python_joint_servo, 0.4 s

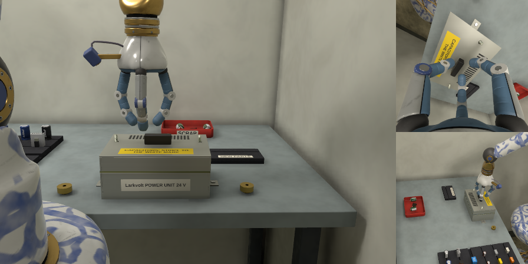R joints -7 8 -11 122 2 51 -24, 414 -26 129, 0 0 -100, 95 31 0, 33, tips 0 -25 147, 22 12 146, -21 12 147. Torso joints 468. Base. Camera -151 -278 274, 93 25 -26, 26 -97 2
arm.servo_j([-0.115, 0.137, -0.200, 2.122, 0.034, 0.883, -0.423])
arm.gripper.move(0.033)
arm.move_thumb(0.000, -0.025, 0.147)
arm.move_index(0.022, 0.012, 0.146)
arm.move_middle(-0.021, 0.012, 0.147)
torso.move(0.468)
base.move(0.000, 0.000, 0.000)

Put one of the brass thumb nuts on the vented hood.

arm.servo_j([-0.257, 0.037, -0.093, 2.282, 0.005, 0.824, -0.158])
arm.gripper.move(0.034)
arm.move_index(0.022, 0.012, 0.147)
arm.move_middle(-0.022, 0.012, 0.147)
